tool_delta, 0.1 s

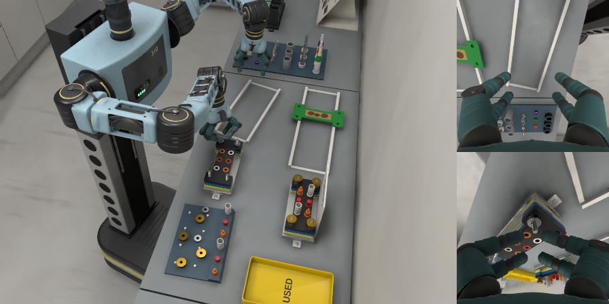R -12 1028 951, 17 94 -29, 88 0 48, 21, tips 19 -18 109, 19 19 109, -19 15 109, -19 -15 109. L 91 944 1228, 0 100 0, -97 0 22, 67, tips 19 41 131, 19 -41 131, -19 -41 131, -19 41 131. Base. Camera 1115, 0 75 66, 100 -1 0

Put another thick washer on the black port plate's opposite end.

R472481498497505488501i500500500m500504500r500497500 L500500500500500500501t500500500i500499500r500501500 B500500500
